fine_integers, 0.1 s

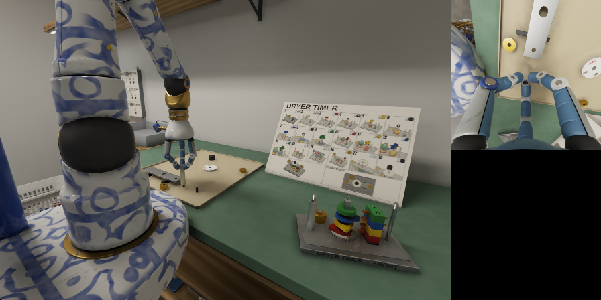R 335 105 84, 0 1 -100, 95 -32 0, 11, tips 0 -14 146, 11 6 146, -12 6 146. Base. Camera -96 -367 320, 79 55 -29, 57 -82 0
33475,10512,8359,-25507,-18209,-113,1059,0,-1373,14564,1139,616,14598,-1152,647,14585,0,0,0

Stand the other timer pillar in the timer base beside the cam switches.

33536,9680,10138,-25230,-18602,-45,0,0,-771,14365,292,215,14153,-297,146,14133,2,1,-1
